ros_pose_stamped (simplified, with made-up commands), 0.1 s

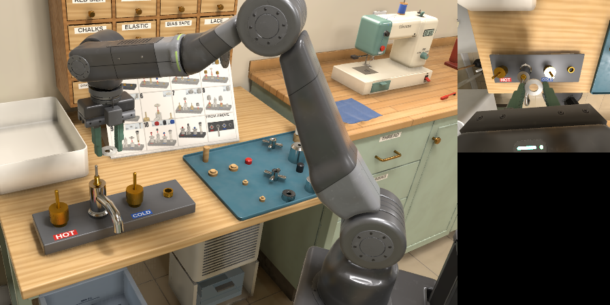R 646 -40 205, 0 0 -100, -60 -80 0, 37. Camera 158 769 760, 22 -83 -51, -95 -30 9
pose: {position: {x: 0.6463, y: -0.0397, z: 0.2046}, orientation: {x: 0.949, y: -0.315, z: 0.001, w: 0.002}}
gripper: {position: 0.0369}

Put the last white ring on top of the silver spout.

pose: {position: {x: 0.6603, y: -0.0149, z: 0.1982}, orientation: {x: 0.937, y: -0.349, z: 0.000, w: 0.003}}
gripper: {position: 0.0305}
